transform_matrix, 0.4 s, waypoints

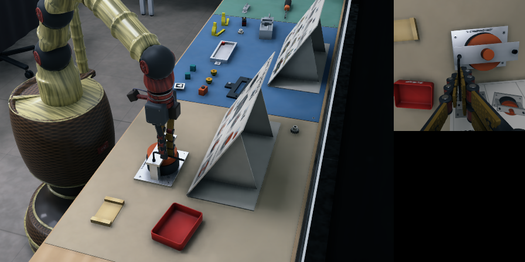R 681 -241 120, 0 0 -100, -17 99 0, 4. Base. Camera 1272 -1043 933, -42 68 -60, 86 51 -2
matrix: -0.985 -0.171 0.000 0.681 -0.171 0.985 0.003 -0.241 -0.001 0.003 -1.000 0.120; gripper: 0.004
base: 0.000 0.000 0.000

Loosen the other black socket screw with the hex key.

matrix: -0.428 -0.904 -0.009 0.659 -0.904 0.428 0.004 -0.214 0.000 0.010 -1.000 0.119; gripper: 0.000
